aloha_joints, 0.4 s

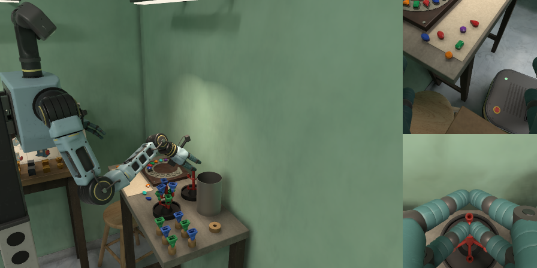R joints 6 19 -15 109 -4 -63 121, 579 -250 147, 78 -12 -62, -15 -99 1, 0, tips 19 -7 130, 19 6 131, -19 6 131, -19 -7 131. L joints -34 26 34 122 -88 89 -164, 312 283 156, 27 -76 -59, -93 -37 5, 112, tips 19 66 131, 19 -66 131, -19 -66 131, -19 66 131. Torso joints 829. Base. Camera -127 -1200 741, 57 74 -36, 80 -61 2
[-0.592, 0.462, 0.593, 2.122, -1.541, 1.552, -2.855, 1.00, 0.019, 0.066, 0.131, 0.019, -0.066, 0.131, -0.019, -0.066, 0.131, -0.019, 0.066, 0.131, 0.112, 0.338, -0.260, 1.895, -0.072, -1.106, 2.113, 0.00, 0.019, -0.007, 0.130, 0.019, 0.006, 0.131, -0.019, 0.006, 0.131, -0.019, -0.007, 0.131, 0.829, 0.000, 0.000, 0.000]

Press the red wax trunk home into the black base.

[-0.594, 0.461, 0.594, 2.124, -1.541, 1.552, -2.855, 1.00, 0.019, 0.066, 0.131, 0.019, -0.066, 0.131, -0.019, -0.066, 0.131, -0.019, 0.066, 0.131, 0.075, 0.416, -0.149, 2.107, 0.128, -1.395, 2.033, 0.00, 0.019, -0.005, 0.129, 0.019, 0.003, 0.129, -0.019, 0.000, 0.128, -0.019, 0.000, 0.129, 0.830, 0.000, 0.000, 0.000]
